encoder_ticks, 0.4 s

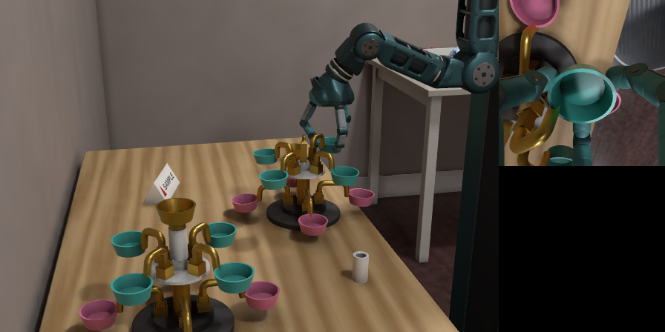R joints 19 -9 123 -14 -76 -160, 356 -124 144, 1 0 -100, -76 65 -1, 48, tips 0 -32 152, 29 16 152, -28 16 152. Torso joints 786. Base. Camera 1191 1026 598, -45 -83 -34, -88 48 -2
2268,1946,3452,1889,1178,231,48,0,-32,152,29,16,152,-28,16,152,786,0,0,2048

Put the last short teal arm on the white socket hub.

2267,1939,3423,1886,1213,240,33,0,-20,147,14,3,145,-13,6,145,786,0,0,2048
